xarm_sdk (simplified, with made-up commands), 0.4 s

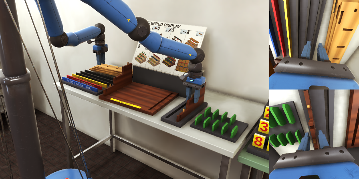R 630 -339 86, 0 0 -100, -33 94 0, 32. L 461 364 120, 0 0 -100, 94 33 0, 26. Base. Camera -240 -1192 636, 49 78 -39, 85 -53 0
right.set_servo_cartesian([629.7, -339.1, 86.3, -179.9, 0.3, -160.5])
right.set_gripper_position(287)
left.set_servo_cartesian([460.9, 364.5, 120.1, 179.7, -0.1, 109.5])
left.set_gripper_position(234)
base.move(0.0, 0.0, 0.0)

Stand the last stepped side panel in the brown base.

right.set_servo_cartesian([628.9, -338.6, 85.6, -179.9, 0.3, -160.5])
right.set_gripper_position(0)
left.set_servo_cartesian([460.8, 364.4, 120.0, 179.7, -0.1, 109.5])
